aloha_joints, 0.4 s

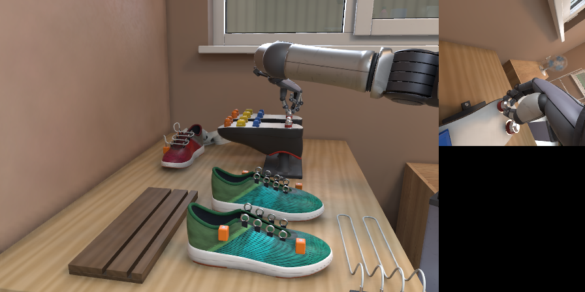R joints 107 68 -103 69 47 -78 76, -145 -612 170, 0 0 -100, -87 50 0, 7, tips 6 30 103, 21 49 105, 5 50 104, -9 36 47. Torso joints 747. Base. Camera 855 112 382, -66 -70 -27, -73 68 0
[1.867, 1.184, -1.790, 1.211, 0.824, -1.369, 1.325, 0.09, 0.006, 0.030, 0.103, 0.021, 0.049, 0.105, 0.005, 0.050, 0.104, -0.009, 0.036, 0.047, 0.747, 0.000, 0.000, 0.000]

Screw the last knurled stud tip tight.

[1.866, 1.261, -1.816, 1.085, 0.831, -1.521, 1.492, 0.00, 0.021, 0.052, 0.094, 0.018, 0.038, 0.101, 0.005, 0.042, 0.101, -0.009, 0.036, 0.047, 0.747, 0.000, 0.000, 0.000]
